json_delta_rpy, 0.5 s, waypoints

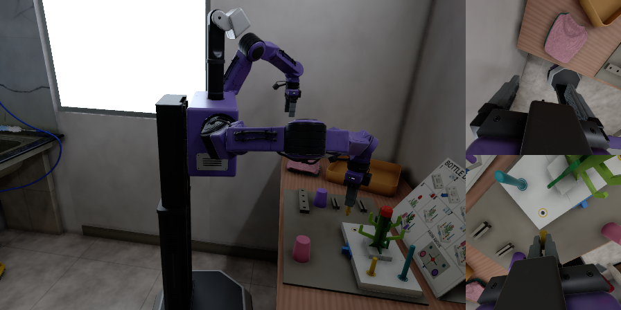R 520 -231 132, 0 1 -100, -60 -80 -1, 11. L 428 402 292, 0 0 -100, 0 -100 0, 94. Base. Camera 71 -1102 639, 4 93 -37, 100 -3 3

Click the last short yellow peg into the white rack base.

{"right": {"position": {"x": 24.5, "y": -23.9, "z": -24.3}, "rotation": {"roll": -0.3, "pitch": -0.4, "yaw": -4.0}, "grip": 0.00}, "left": {"position": {"x": -0.3, "y": 0.4, "z": -0.1}}}
